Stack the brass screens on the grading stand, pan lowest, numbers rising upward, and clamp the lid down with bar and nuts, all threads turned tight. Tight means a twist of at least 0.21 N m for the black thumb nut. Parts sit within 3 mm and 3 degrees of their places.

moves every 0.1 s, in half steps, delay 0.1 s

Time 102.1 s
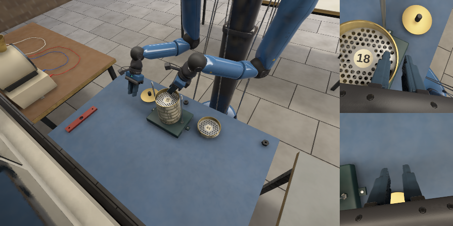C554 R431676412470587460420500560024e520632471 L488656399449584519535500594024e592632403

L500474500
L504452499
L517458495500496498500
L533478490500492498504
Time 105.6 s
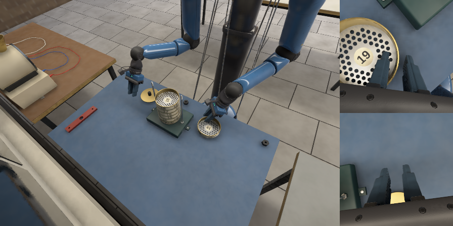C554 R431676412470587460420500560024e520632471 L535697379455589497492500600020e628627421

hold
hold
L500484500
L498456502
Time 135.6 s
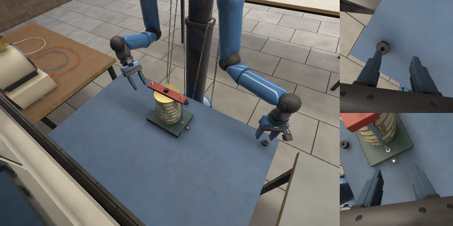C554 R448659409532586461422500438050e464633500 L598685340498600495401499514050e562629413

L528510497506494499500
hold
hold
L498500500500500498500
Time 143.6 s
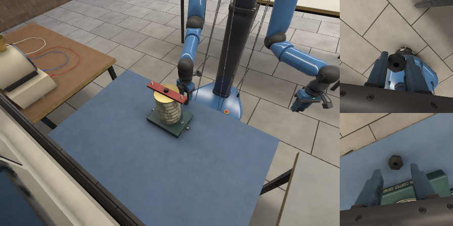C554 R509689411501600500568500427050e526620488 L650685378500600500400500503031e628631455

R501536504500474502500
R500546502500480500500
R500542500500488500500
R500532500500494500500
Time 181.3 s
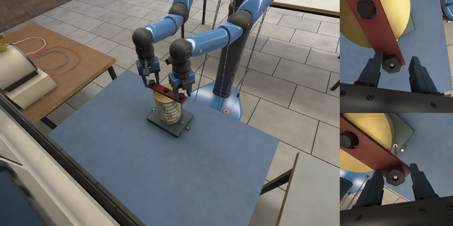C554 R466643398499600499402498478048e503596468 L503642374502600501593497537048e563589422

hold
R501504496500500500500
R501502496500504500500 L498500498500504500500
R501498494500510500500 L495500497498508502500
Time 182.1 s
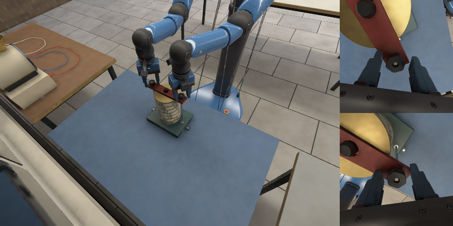C554 R467643396500600500401500489048e503595467 L502642372501600500596499529048e563589422

R500498502
hold
hold
hold
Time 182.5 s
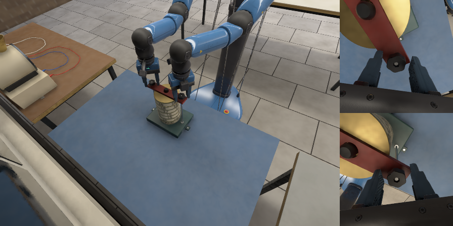C554 R467642396500600500400500491048e503594467 L502642372500600500596500528048e564590422

hold
R502500500
hold
hold
R499496504 L498498502
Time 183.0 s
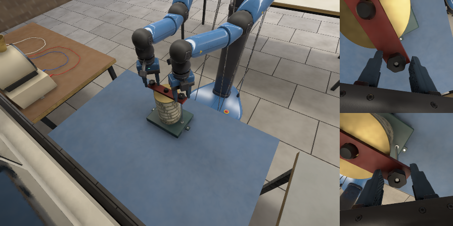C554 R467642396500600500400500491048e503594467 L502642372500600500596500528048e564590422

R499494506500502500460 L498496502500500500460
R499496504500502500460 L500496502500500500460
R500500502500500500460 L500498502500500500460
R500500502
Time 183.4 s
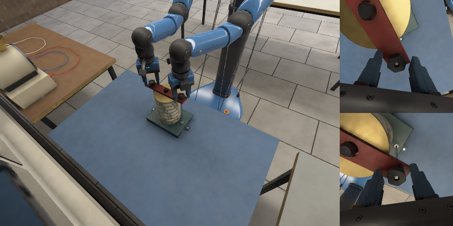C554 R467642397500600500400500492048e503595467 L501641372500600500596500528048e564590422

R500500502500500500463 L500500502500500500465
hold
L500500500500508500500
L500500500500546500500
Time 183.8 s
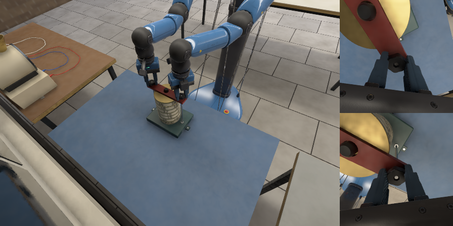C554 R467642397500600500400500491031e503595467 L501641372500600500596500527030e564590422

L500500500500584500500
L500500500500602500500
L500500500500606500500
L500500500500606500500
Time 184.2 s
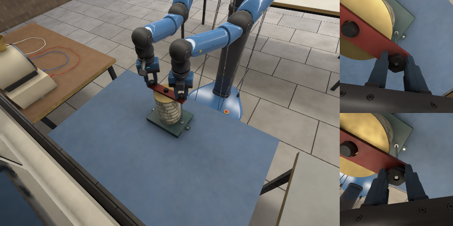C554 R467642397500600500400500491031e503595467 L501642372500600500597500475030e564590422

L500500500500606500500
L500500500500606500500
L500500500500608500500
L500500500500608500500
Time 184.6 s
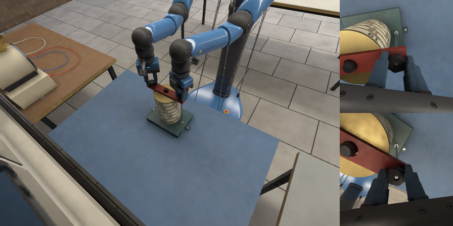C554 R467642397500600500400500491031e503595467 L501642372500600500549500413030e564590422

L500500500500606500500
L500500500500606500500
L500500500500608500500
L500500500500608500500
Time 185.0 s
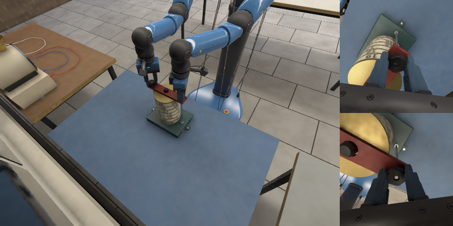C554 R467642397500600500400500491031e503595467 L501642372500600500471500404030e563590422

L500500500500608500500
L500500502500608500500
R500498502500502500500 L500500502500604500500
R500498502500512500500 L500500502500588500500
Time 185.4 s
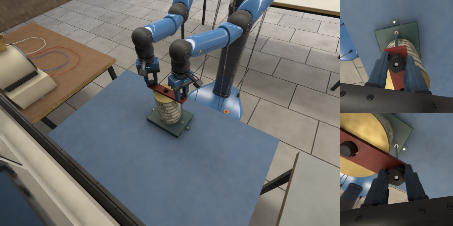C554 R467642397500600500400500491031e503595467 L501642372500600500411500455030e563589422

R500498502500522500500 L500500502500570500500
R500498500500524500500 L500500502500552500500
R500498500500520500500 L500500500500538500500
L500500500500522500500
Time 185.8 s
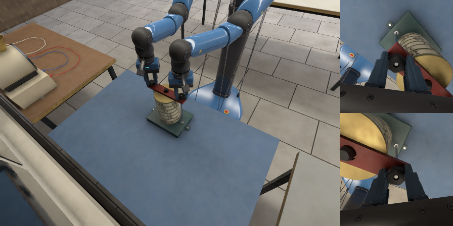C554 R467642397500600500400500506030e503595467 L501642372500600500400500509030e563589422

R500498500500504500500 L500500500500510500500
hold
hold
hold
hold
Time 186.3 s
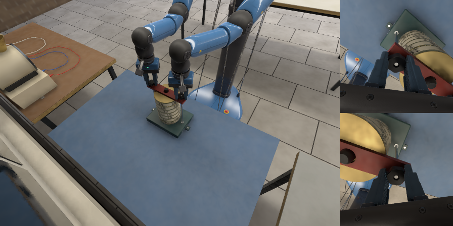C554 R467642397500600500400500508030e503595467 L501642372500600500401500515030e563589422

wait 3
R500496500500510500500 L500500500500520500500
R500496500500520500500 L500500500500538500500
R500498500500524500500 L500500500500542500500
R500498500500522500500 L500500500500534500500
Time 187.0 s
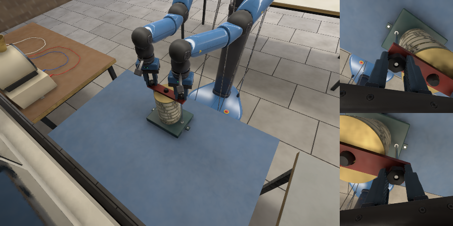C554 R467642397500600500401500514030e503595467 L501642372500600500404500528030e563589422

L500500500500520500500
hold
hold
R500498500500504500516 L500500502500504500516
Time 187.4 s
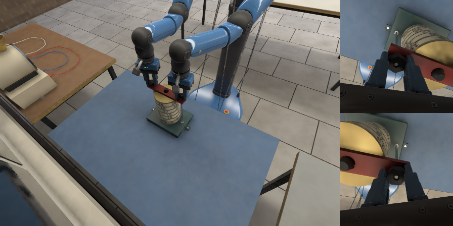C554 R467642397500600500403500523030e503595467 L501642372500600500409500542030e563589422

hold
hold
hold
hold
hold
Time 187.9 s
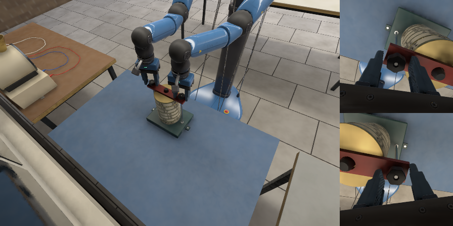C554 R467642397500600500403500524046e502595467 L501642372500600500410500543046e563590422

R500494502 L502494500
R498470502498500502500 L502472500
R495446507494500503500 L506450499498500502500
R485442521483500507500 L522444498492500510500
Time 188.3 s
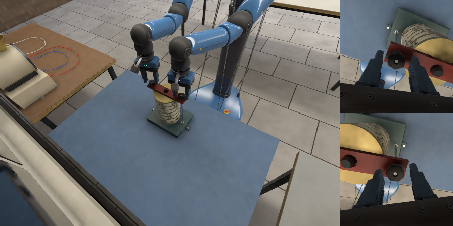C554 R466635397499600498403499524046e502595468 L502636372500600500410500543046e564590422

R472450539472500513500 L542452499487500517500
R465462555465500518500 L559464498481500522500
R460472562463500519500 L568476496478500526500
R463480557472500515500 L573484497480500526500
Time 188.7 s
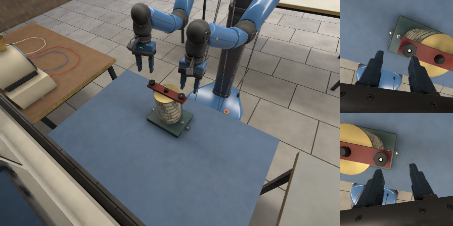C554 R460627406489597477403494525046e503606478 L511628371486598488410492544046e572601426

R472486546483500509500 L572486495482500524500
R482494526 L564488495487500517500
L550492497493500507500
R498500500 L528496497
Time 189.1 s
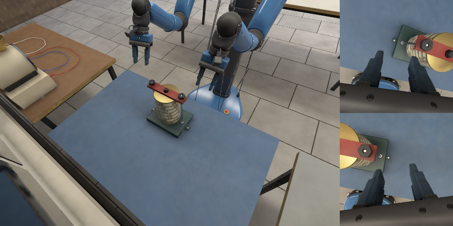C554 R455625415483593467404492526046e504614488 L526625371471593477412484545046e587615432

L510500498500500500500
hold
hold
hold
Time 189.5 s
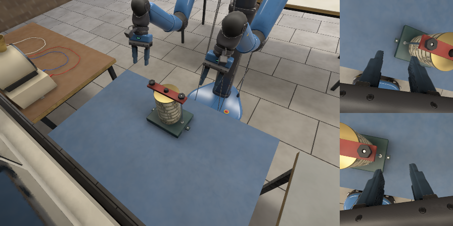C554 R455625414483593467404492525046e504614488 L528625371471593477412484545046e589617433

hold
hold
hold
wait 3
L502498500
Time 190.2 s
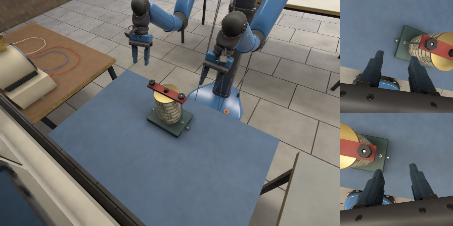C554 R455625414483593467404492525046e504614488 L528625371471593477412484545046e589617433

hold
hold
hold
hold
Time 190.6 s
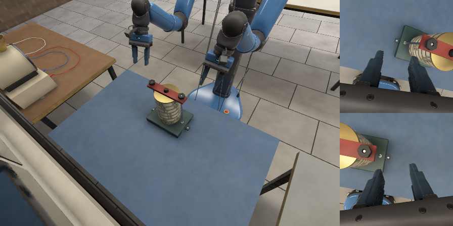C554 R455625414483593467404492525046e504614488 L528625371471593477412484545046e589617433

hold
hold
hold
hold
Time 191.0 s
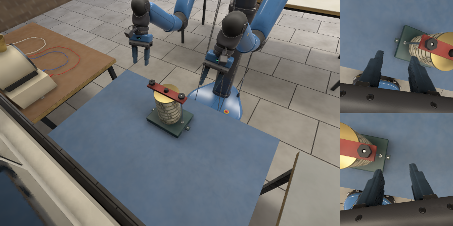C554 R455625414483593467404492525046e504614488 L528625371471593477412484545046e589617433

hold
